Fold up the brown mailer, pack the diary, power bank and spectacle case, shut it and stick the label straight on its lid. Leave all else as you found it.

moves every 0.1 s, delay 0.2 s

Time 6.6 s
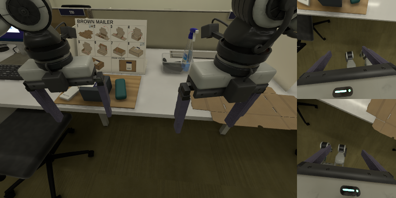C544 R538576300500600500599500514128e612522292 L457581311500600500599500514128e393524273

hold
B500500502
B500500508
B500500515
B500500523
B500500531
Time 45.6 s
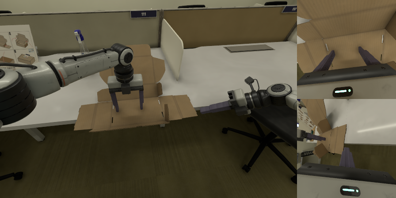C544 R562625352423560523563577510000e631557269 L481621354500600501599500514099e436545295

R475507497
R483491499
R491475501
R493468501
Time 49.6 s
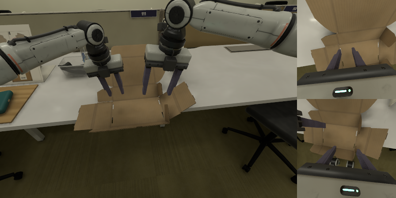C544 R506588348489599503599510514097e578527309 L463602365513598515598484516043e416538289

R486538513499499495500 L459491525510498491477
R495548509501500498500 L459490526510498491500
R498550507e493523502 L460491526510498491500
R499545504e497520501 L472494517507498494500e489503493
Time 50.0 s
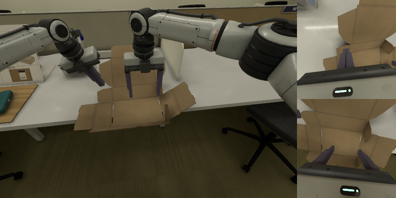C544 R498603354500600499599500515100e559534311 L445598375526592529594469514000e405541284

R500537502e499517501 L489498506
R500527501 L499499501501500500500
R500520501 L501501500
R500515500
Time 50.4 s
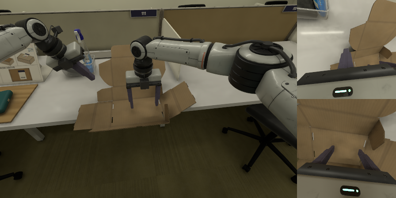C544 R498619355500600500599500514100e558541311 L437596380531588536592463513000e402541282

R500513500
R500514500
R500515500
hold
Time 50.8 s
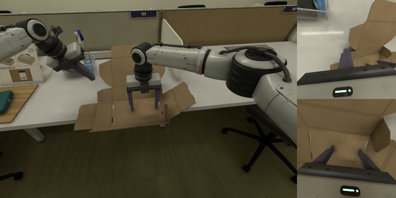C544 R498621356500600501599500515100e557543311 L438596380531588536592463513000e402541283

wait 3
L500503503
L500503504
hold
L499502502
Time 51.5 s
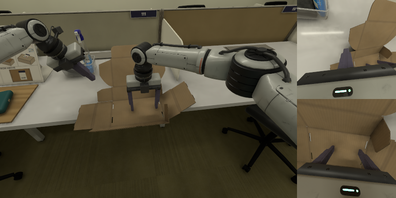C544 R498621356500600501599500514100e557543311 L438596380531588536592463513000e403542283

hold
hold
L501515503
L505535506
L508545508
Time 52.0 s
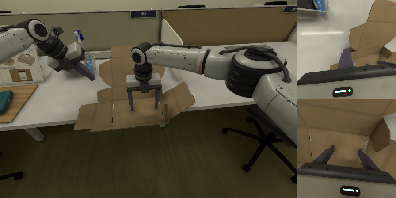C544 R498621356500600501599500514100e557543312 L438598381531588536592463513000e403543283

L509541508
L507529504500500499500
L505518500500500498500
L503506494501500495500
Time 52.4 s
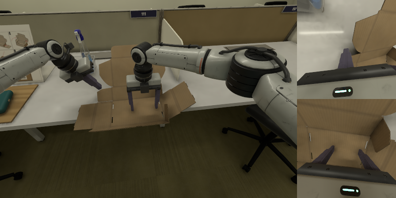C544 R498621356500600501599500514100e557543311 L441614383531588536592462513000e408551285

L503496486501500491500e474502483
L503493477501500487500
L506497470499502483500
L509503466497503484500
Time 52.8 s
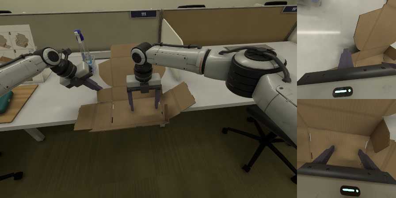C544 R498621356500600501599500514100e557543311 L443613377542582538586450512000e398553279

L514504468497503490500
L519504472497503496500
L524505477497502501500
L529506484498501503500
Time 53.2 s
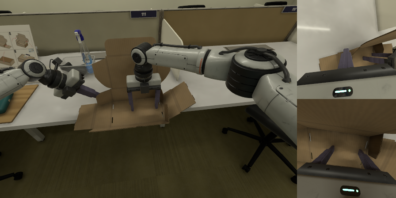C544 R498621356500600501599500514100e557543311 L448613364555576535578438511000e389558269

L532505493500500503500e504494506
L532504502502498503500
L531504511505496504500
L524505518507495504500
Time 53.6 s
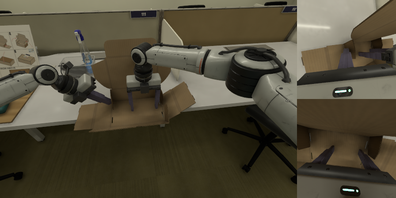C544 R498621356500600501599500514100e557543311 L461615360551578536581442512000e390556271

L512506525509494504500
L504505521507495503500
L501503510504498501500
hold
